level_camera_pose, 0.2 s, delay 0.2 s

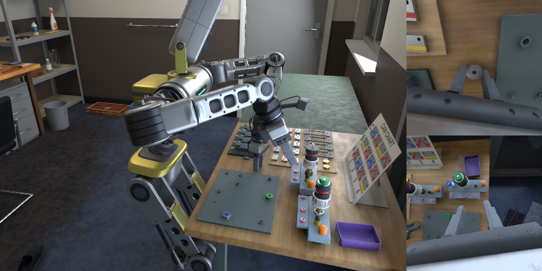R 227 424 759, 47 88 -3, -6 0 -100, 38. L 215 689 1148, 0 100 0, -53 0 -85, 30. Base. Camera 703, -1 43 90, 100 2 0
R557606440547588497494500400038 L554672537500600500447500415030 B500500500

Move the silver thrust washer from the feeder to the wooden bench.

L554673537500600500447500415045
